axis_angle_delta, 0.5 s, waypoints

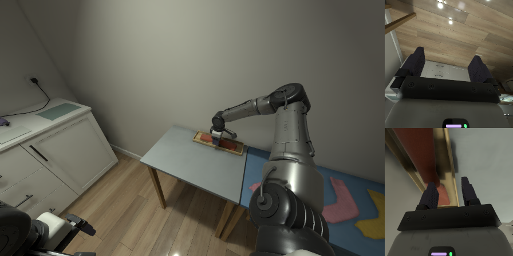R 229 -712 869, -1 -7 -100, 11 99 -7, 50. L 447 -37 1079, 0 0 -100, 0 100 0, 94. Base. Camera 187 -82 1446, 25 -75 -61, -95 -32 0

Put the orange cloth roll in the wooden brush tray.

right position: 0.5 4.1 7.6; rotation: 1.00 -0.05 0.00 1.3
left position: 0.0 0.0 0.0
base: 0.0 0.0 0.0
